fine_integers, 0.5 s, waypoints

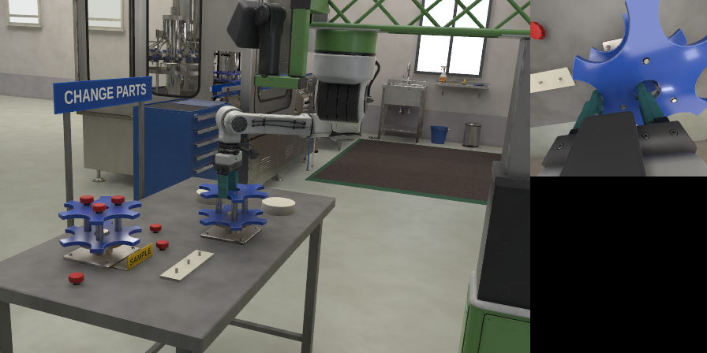R 705 -218 153, 0 1 -100, 0 -100 -1, 59. Base. Camera 60 1253 604, 33 -91 -24, -94 -35 5
70501,-21824,15283,-31363,66,33,5860,0,0,0

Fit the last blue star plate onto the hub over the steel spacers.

70530,-21820,14512,-31403,67,25,4890,-1,-2,-2
